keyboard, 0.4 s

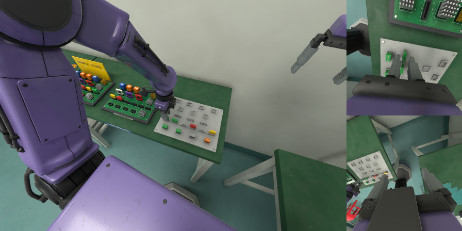R 405 220 304, 0 100 0, 89 0 -46, 94. L -35 487 351, 0 100 0, 35 0 94, 23. Camera 541, 0 82 58, 100 0 0

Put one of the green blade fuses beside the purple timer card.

L> f12
